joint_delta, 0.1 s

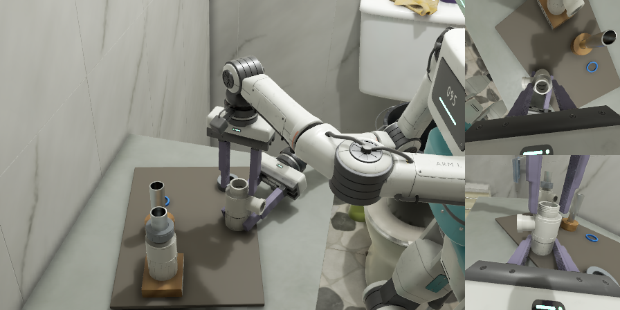R joints 8 15 -23 107 -134 40 -29, 542 -5 28, 65 69 -31, 72 -69 0, 54. L joints 91 2 -82 59 -93 97 125, 541 -7 120, 1 0 -100, 93 -38 1, 52. Torso joints 346. Base. Camera 558 913 852, 0 -81 -58, -100 -1 2

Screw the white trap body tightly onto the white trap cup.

R500500500499499500499490 L499499500499499500528480 B500500500
